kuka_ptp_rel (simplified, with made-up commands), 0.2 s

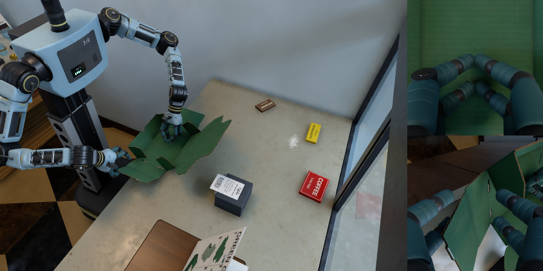R joints -7 44 -5 118 75 -79 -57, 382 -193 82, 11 60 -79, 13 78 61, 45, tips 18 -31 131, 19 30 131, -19 31 131, -19 -32 131. L joints 54 38 -80 92 81 -55 47, 454 46 27, 1 -49 -87, -100 -1 -1, 0, tips 19 6 131, 19 -8 131, -19 -8 130, -19 7 130. Torso joints 794. Base. Camera 1007 -689 1024, -31 61 -73, 89 46 0

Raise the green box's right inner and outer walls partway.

R: PTP_REL {A1 5.16, A2 -1.03, A3 -3.34, A4 4.15, A5 -1.36, A6 -2.57, A7 7.64}
R: GRIP(45.1)
L: GRIP(0.5)
